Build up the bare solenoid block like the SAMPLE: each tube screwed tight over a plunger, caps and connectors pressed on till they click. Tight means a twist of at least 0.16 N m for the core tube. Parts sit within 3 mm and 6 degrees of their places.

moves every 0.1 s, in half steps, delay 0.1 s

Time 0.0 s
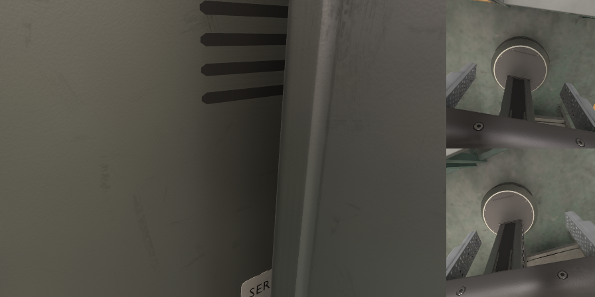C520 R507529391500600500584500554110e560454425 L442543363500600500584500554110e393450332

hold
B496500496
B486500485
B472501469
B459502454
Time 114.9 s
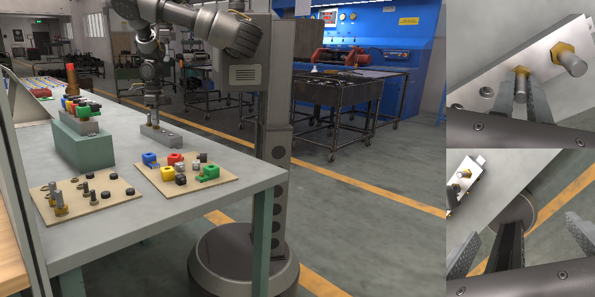C520 R438529620500600500488500599110e430454682 L431590570500600500510500599021e427475527

hold
hold
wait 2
L500492500
L500478500
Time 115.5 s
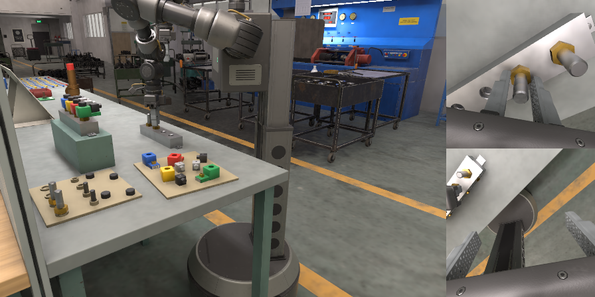C520 R438529620500600500488500599110e431454682 L431590570500600500511500599027e427475527

L502458499500498500500
L501440497500496500500e519446488
L504440483500490500500e521444477
L510458461500480500500
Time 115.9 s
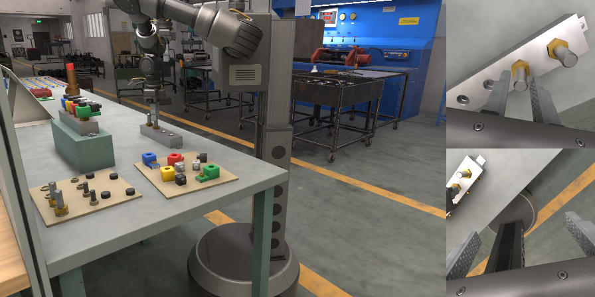C520 R437529620500600500488500599110e430454682 L431582570500600500510500600027e429469525

L516482433500468500500
L518496406500462500500
L519506387500456500500
L519508380500452500500
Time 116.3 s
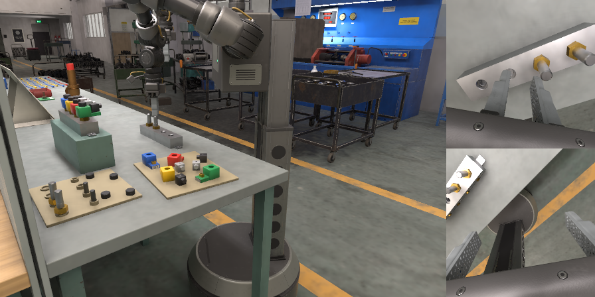C520 R438529621500600500488500599110e430454682 L433577558499600500491500600027e431463514

L516510379499448498500e510528369
L512508381499446498500e518544353
L508510380500442500500e530554344
L503510378500440500500e546548357
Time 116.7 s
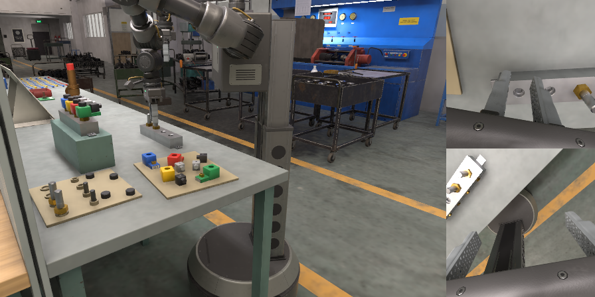C520 R438529621500600500488500599110e430454682 L436579535500600500458500591027e433468489

L498510378500438500500e559550362
L496510379498436501500e570546368
L491508381498436501500e578548378
L485508381499436498500e584546393
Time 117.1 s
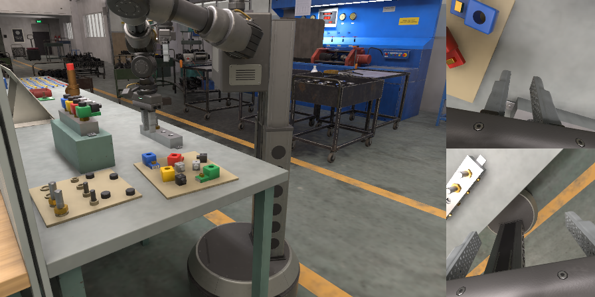C520 R438529620500600500488500599110e430454682 L436581511500600501425499566027e444478460

L480510381499436498500e583536411
L476510380498434501500e579526427
L471508385498436501500e569518442
L465508387498438501500e559516455
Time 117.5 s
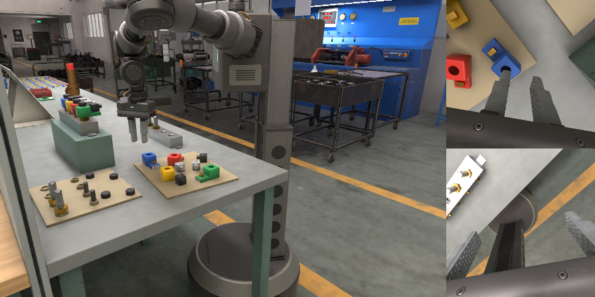C520 R438529620500600500488500599110e431454682 L433583487500600500404500527027e460485441

L461510386498440501500e544514469
L457510388498442501500
L452508390500444500500
L450508393500448500500
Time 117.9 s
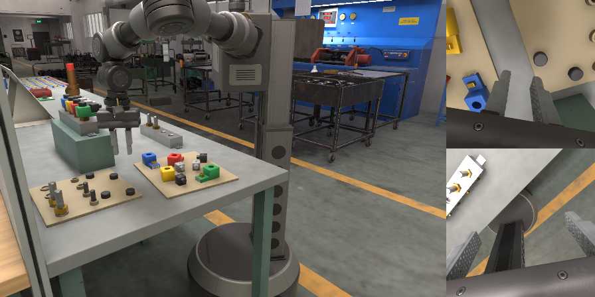C520 R438529620500600500488500599110e431454682 L425584465500600500401500485027e470488434

L446508397498452501500
L443508402498456501500
L451506421498460501500
L465504445498464501500e483520507
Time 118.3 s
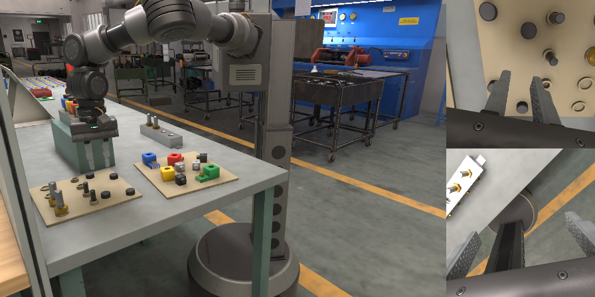C520 R438529620500600500488500599110e430454682 L415586445501600501412501453027e469491434

L477502470498474501500
hold
hold
L499500503499500503500
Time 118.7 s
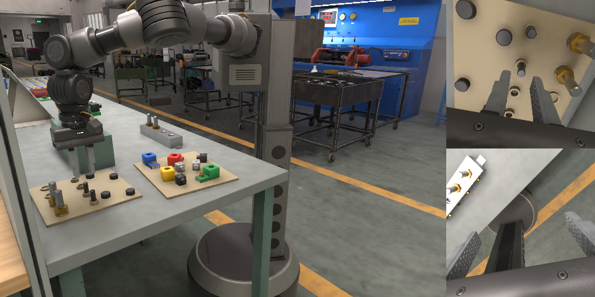C520 R438529620500600500488500599110e430454682 L410587437500600501422501437027e466494435

hold
L500500500
hold
L500510500
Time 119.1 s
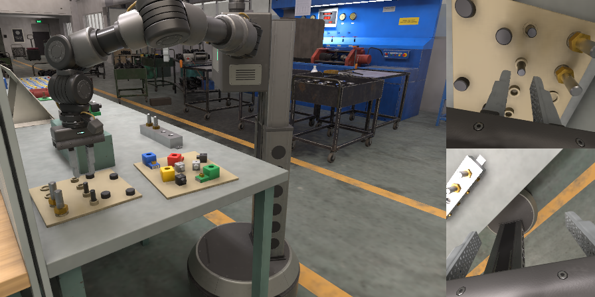C520 R438529620500600500488500599110e430454682 L410587437499600500422500437027e467494435

L498524501
L498538501499500498500
L497544499
L500538500
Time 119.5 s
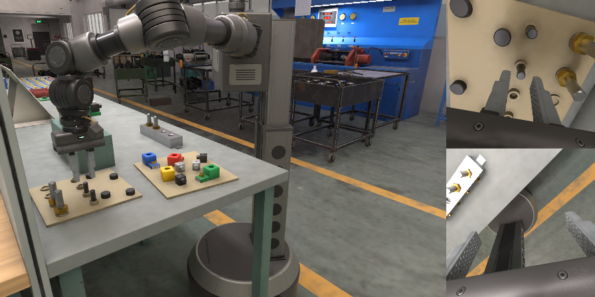C520 R438529620500600500488500599110e430454682 L410591437500600500422500437027e466496435

L500524500
hold
hold
L501500502
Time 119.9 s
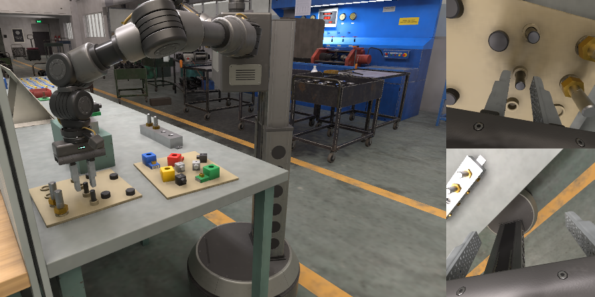C520 R438529620500600500488500599110e430454682 L410596437500600500422500437027e464499436

L500500500500500500473
hold
L500500500
hold
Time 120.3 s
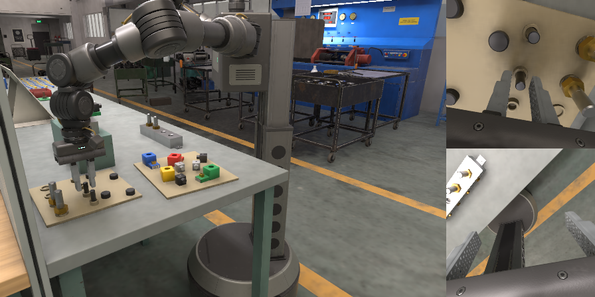C520 R438529620500600500488500599110e430454682 L410596437500600500422500437017e465499436

hold
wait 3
L501486502
L502472506500498500500
L512464519501486502500
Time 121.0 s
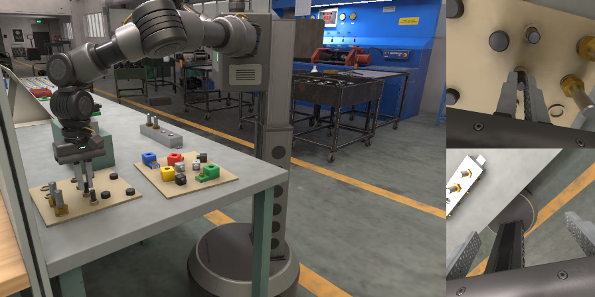C520 R438529620500600500488500599110e430454682 L410595437500600500422500437010e465498436

L523468540501474502500
L539476566500462500500
L549482590501456497500
L554484603502448499500e513494495
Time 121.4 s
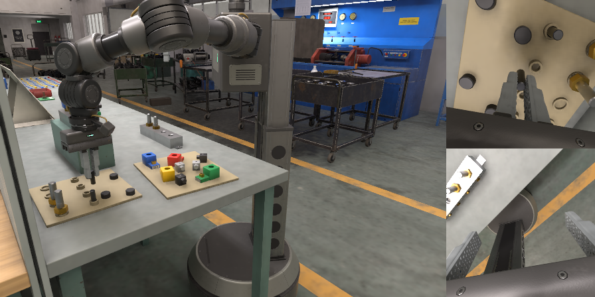C520 R438529620500600500488500599110e430454682 L414590444499600500432499426010e469497433

L553486610502444499500
L549486612502440499500
L548486614502438499500
L544486614502434499500e458482530
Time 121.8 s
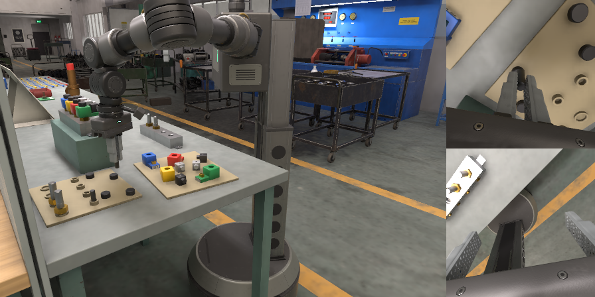C520 R438529620500600500488500599110e430454682 L424587465499600500464500407010e471496433

L541488617501432497500e443470540
L536492617501430497500e429474554
L535498620501430497500e423486561
L532500623502428499500
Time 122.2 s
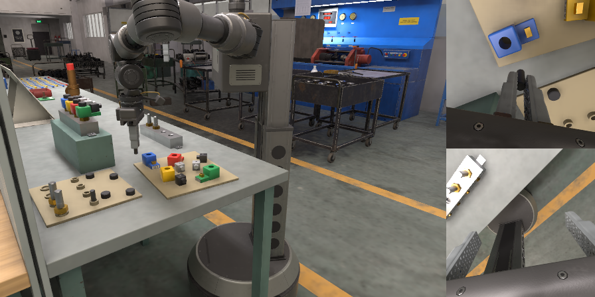C520 R438529620500600500488500599110e430454682 L432584487500600500508500400010e461492439

L527500621500428500500
L522500620500428500500
L519500622500430500500
L515500623502432499500
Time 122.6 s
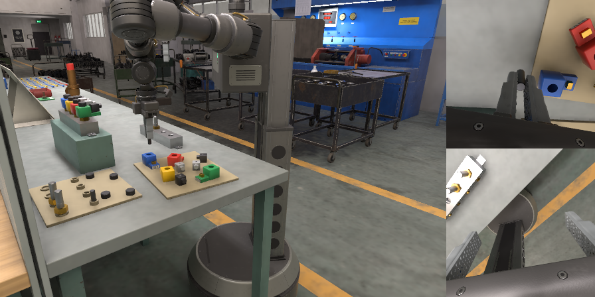C520 R438529620500600500488500599110e431454682 L438584510499600499553500415010e444490456

L511500623502434499500e429492628
L508500622502436499500
L505500621500440500500
L501500616500446500500
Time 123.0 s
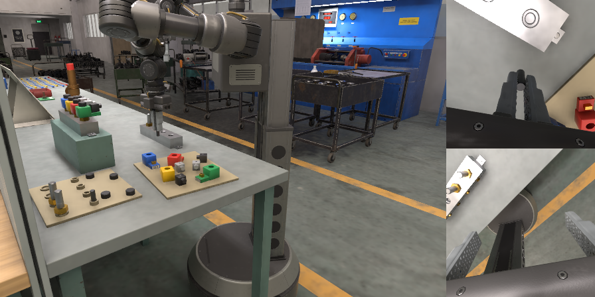C520 R438529620500600500488500599110e430454682 L440584534500600500585500447010e429489481

L499500606500450500500
L498500581502456499500
L497500553503464501500
L498500522503478501500
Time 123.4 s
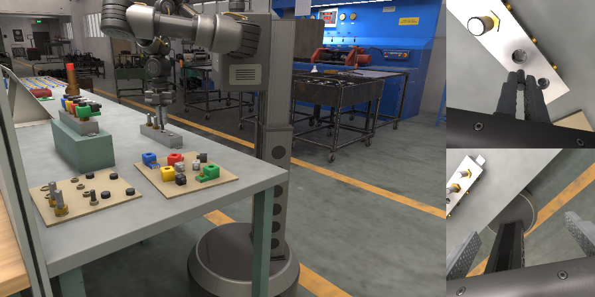C520 R438529621500600500488500599110e430454682 L440585556500600500598500482010e423491505

L500500506500490500500
L500500500500498500500
hold
hold
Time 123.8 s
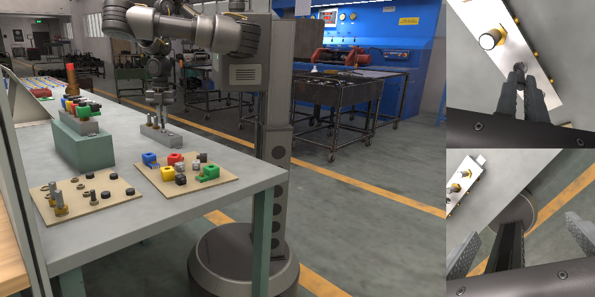C520 R438529620500600500488500599110e430454682 L440585558500600500599500489010e423491506

L500510500
L500522500
L500526500
L500522500e499512507
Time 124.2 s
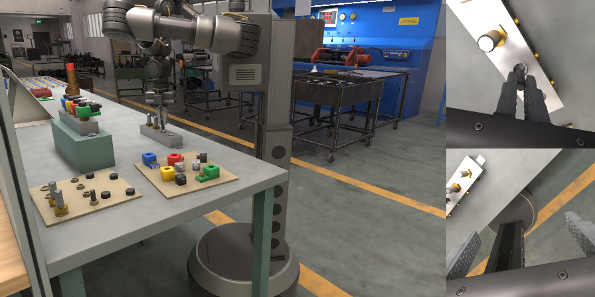C520 R438529620500600500488500599110e430454682 L440587558500600500599500489010e423494506

L500516500
L500514500
L500514500
L500514500
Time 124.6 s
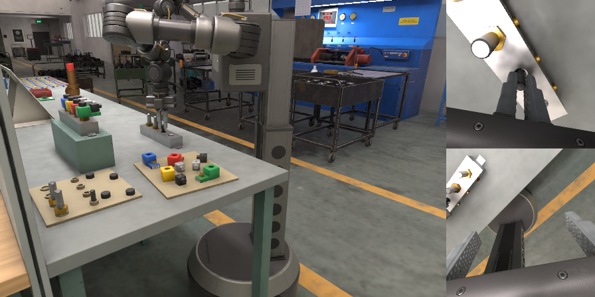C520 R438529620500600500488500599110e430454682 L440591558500600500599500489010e422496507

hold
hold
hold
L500500500500500500512
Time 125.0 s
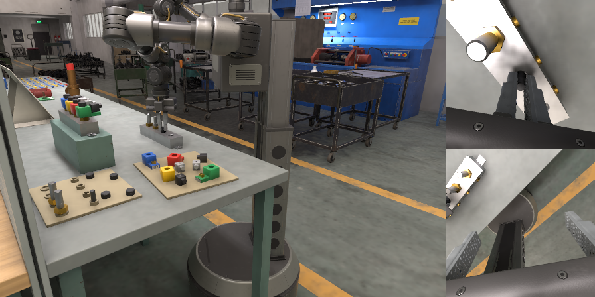C520 R438529620500600500488500599110e430454682 L440592558500600500599500489010e422497507

hold
hold
hold
hold
hold
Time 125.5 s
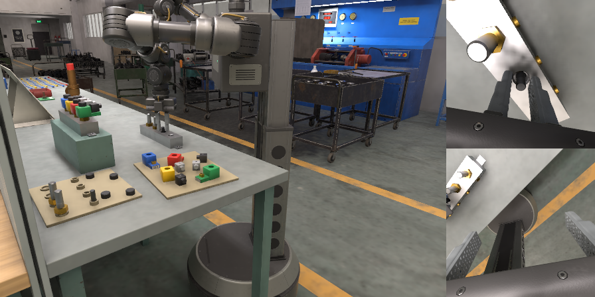C520 R438529620500600500488500599110e430454682 L440592558500600500599500489022e422497507

L500496500
L500486500
L499474498500498500511
L501464487500490500500
L503464471500482500500
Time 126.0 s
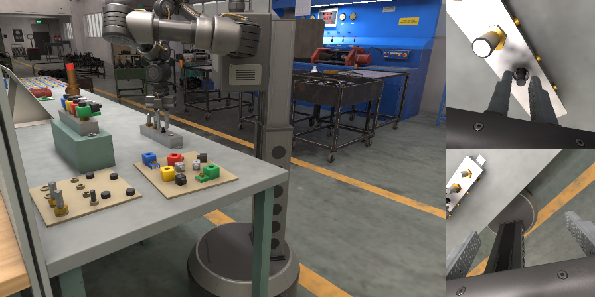C520 R438529620500600500488500599110e430454682 L440589558500600500599500490022e422495506

L506476439500472500500
L507488411500466500500
L505496388500460500500
L500498382500456500500e541494376
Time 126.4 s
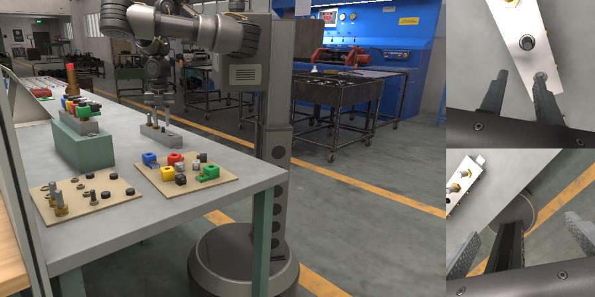C520 R438529621500600500488500599110e430454682 L441585545500600500600500509033e425491495

L495498381500452500500e552494371
L494498382500450500500e563496373
L490498383500448500500e572498378
L485498383500444500500
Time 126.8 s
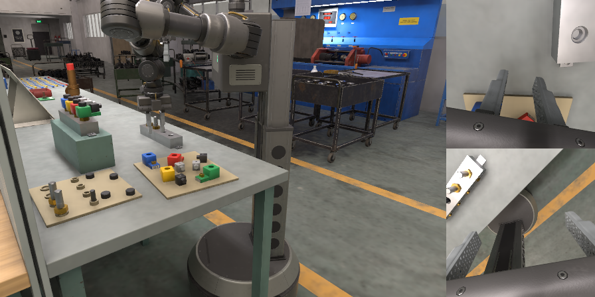C520 R438529620500600500488500599110e430454682 L440584522500600500591500541033e434490470

L478498382499442498500
L474498381499440498500
L469498385498438501500
L465498387498438501500
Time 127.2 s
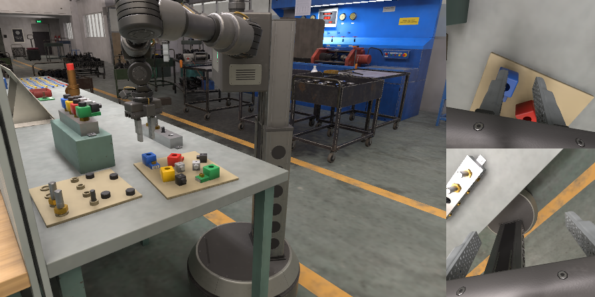C520 R438529620500600500488500599110e430454682 L434584496500600501564499577033e455491444

L462498388498438501500e566504450
L457498388500438500500e559500459
L453498389500438500500
L450498391498440501500
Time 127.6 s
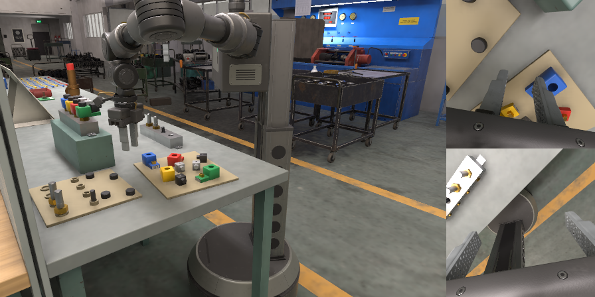C520 R438529620500600500488500599110e430454682 L427584477500600501532499595033e465492437

L447498394498442501500
L444498398498442501500
L440498399498444501500
L437498398498446501500
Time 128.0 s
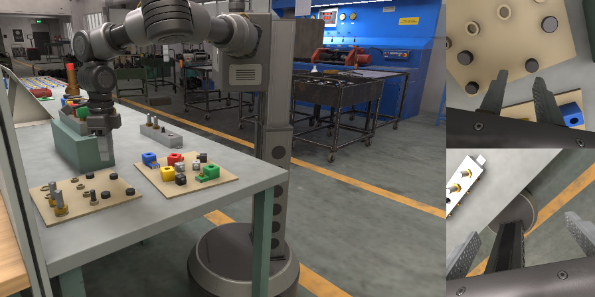C520 R438529620500600500488500599110e430454682 L415583453500600501487499599033e469494434

L434498399498450501500e462498524
L432498405498452501500
L430496412498456501500
L436498422498460501500
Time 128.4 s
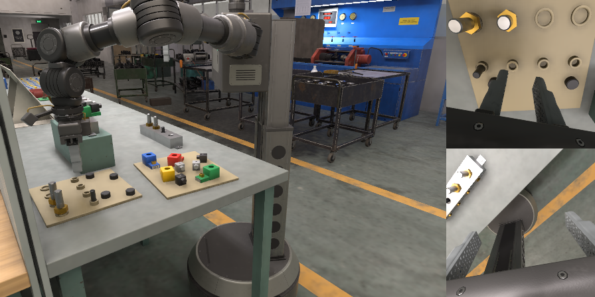C520 R438529620500600500488500599110e431454682 L403583434500600501455499589033e460494440

L448498441498464501500
L465500462498470501500
L483500483498482501500
hold
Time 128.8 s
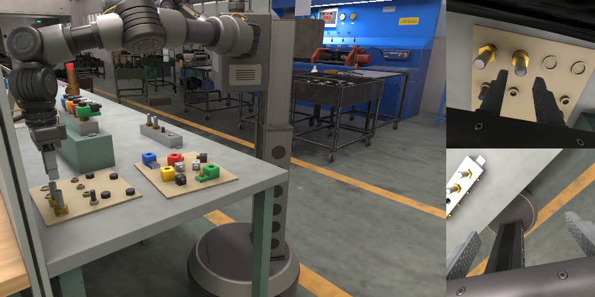C520 R437529620500600500488500599110e431454682 L395583425500600501439500579033e452497446

hold
hold
L498500501
L498506501
